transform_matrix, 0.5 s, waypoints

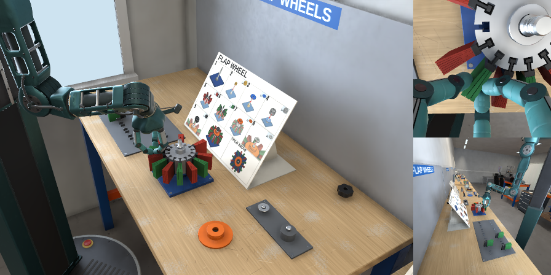R 342 143 93, 1 8 -100, 30 -95 -7, 10, tips 0 -22 153, 8 4 149, -8 5 151. Base. Camera 833 -650 765, -31 77 -56, 93 37 0
matrix: 0.953 0.304 0.014 0.342 0.302 -0.950 0.080 0.143 0.038 -0.072 -0.997 0.093; gripper: 0.010; thumb: 0.000 -0.022 0.153; index: 0.008 0.004 0.149; middle: -0.008 0.005 0.151
base: 0.000 0.000 0.000

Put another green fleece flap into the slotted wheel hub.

matrix: 0.953 0.303 0.014 0.341 0.301 -0.950 0.081 0.144 0.038 -0.073 -0.997 0.093; gripper: 0.012; thumb: 0.000 -0.023 0.153; index: 0.009 0.005 0.149; middle: -0.009 0.006 0.151
